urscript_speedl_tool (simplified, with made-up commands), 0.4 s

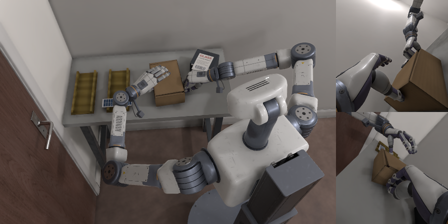R 49 1221 957, -41 91 4, -90 -41 12, 0, tips 16 43 123, 24 51 125, 5 47 124, -10 41 61, -21 40 55. L -82 1146 954, 45 58 68, -66 73 -19, 96, tips 16 13 123, 21 -106 124, 4 -106 125, -13 -107 122, -28 -103 103. Base. Camera 2049, -3 83 56, 100 4 0

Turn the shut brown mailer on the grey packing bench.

right: speedl(in_tool([0.012, -0.006, -0.001, -0.01, 0.12, -0.33]), a=5)
right: rq_move(255)
right: set_thumb([0.000, 0.000, 0.000])
right: set_index([0.000, 0.000, 0.000])
right: set_middle([0.000, 0.000, 0.000])
right: set_ring([0.000, 0.000, 0.000])
right: set_little([0.000, 0.000, 0.000])
left: speedl(in_tool([0.063, 0.005, -0.044, 0.00, -0.12, -0.02]), a=5)
left: rq_move(17)
left: set_thumb([0.000, -0.002, 0.002])
left: set_index([0.000, 0.000, 0.000])
left: set_middle([0.000, 0.000, 0.000])
left: set_ring([0.000, 0.000, 0.000])
left: set_little([0.000, 0.000, 0.000])
set_base([0.000, 0.000, 0.000])
